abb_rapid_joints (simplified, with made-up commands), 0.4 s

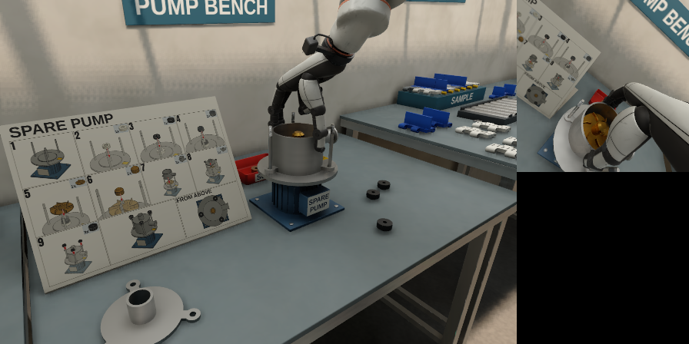R joints -13 13 118 -52 24 58, 639 92 185, 0 -1 -100, 98 -21 0, 115, tips 22 -1 177, 34 135 178, 9 135 178, -14 61 79, -31 60 72. Torso joints 542. Base. Camera 215 708 426, 61 -68 -41, -75 -66 -1
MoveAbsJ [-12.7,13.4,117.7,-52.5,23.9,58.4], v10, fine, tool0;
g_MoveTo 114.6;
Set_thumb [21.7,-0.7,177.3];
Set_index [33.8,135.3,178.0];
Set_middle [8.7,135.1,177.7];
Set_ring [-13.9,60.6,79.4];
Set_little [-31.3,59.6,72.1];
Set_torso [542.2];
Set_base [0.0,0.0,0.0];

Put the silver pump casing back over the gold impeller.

MoveAbsJ [-12.7,13.4,117.8,-52.6,23.9,58.6], v10, fine, tool0;
g_MoveTo 132.5;
Set_thumb [21.0,-10.4,176.7];
Set_index [34.3,143.0,177.9];
Set_middle [8.7,143.5,177.7];
Set_ring [-14.4,58.7,84.4];
Set_little [-30.7,57.4,76.6];
